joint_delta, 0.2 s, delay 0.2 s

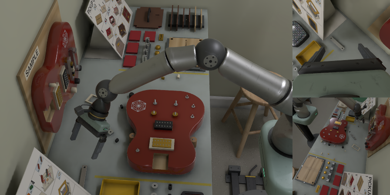R joints 7 54 15 67 24 40 -67, 779 109 126, 37 45 -82, 77 -63 0, 110. Torso joints 506. Base. Camera 458 931 1207, 8 -70 -70, -100 -10 -2

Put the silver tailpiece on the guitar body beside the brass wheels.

R425650477254400707438448 B500500500
